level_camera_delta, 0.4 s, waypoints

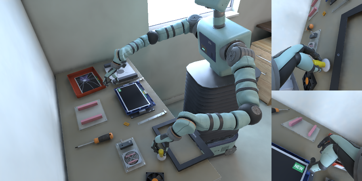R -215 730 946, 10 94 -32, -96 0 -29, 24, tips 14 14 90, 13 65 91, 5 36 62. L 52 760 476, -3 97 -24, 98 -1 -19, 11, tips 2 -26 105, 20 -46 102, 9 -54 103. Base. Camera 797, -5 64 77, 100 8 0

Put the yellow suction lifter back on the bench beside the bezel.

R501499501500500500501t499499500i500501500m500500501 L500506500500500501489t514467488i497513493m496518491 B500500500
